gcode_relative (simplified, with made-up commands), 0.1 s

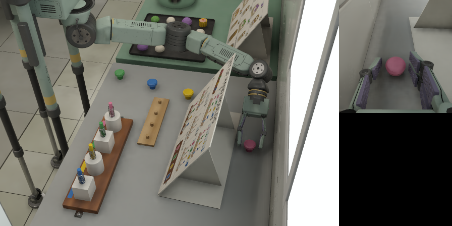R 891 -276 35, -2 -84 -54, -100 3 0, 56. Base. Camera 857 -1255 1081, -17 70 -69, 98 21 -2

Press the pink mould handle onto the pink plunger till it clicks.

G91 G1 X0.1 Y0.5 Z0.1
